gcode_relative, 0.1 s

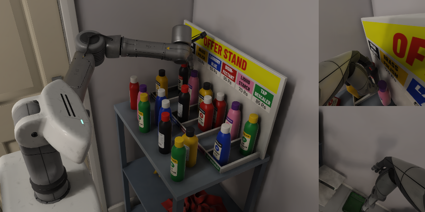R 489 -465 436, 0 0 -100, 100 0 0, 104, tips 9 -10 133, 25 112 135, 7 113 135, -11 113 131. L 732 580 209, 37 -4 -93, -13 -99 -1, 46, tips 13 -20 134, 26 -82 136, 7 -82 136, -11 -44 70. Base. Camera 68 -439 826, 37 73 -58, 89 -45 0

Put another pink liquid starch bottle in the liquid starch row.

T2 G91 G1 X0.0 Y-5.4 Z-2.7 A-0.3 B-0.2 C0.2 S46.1
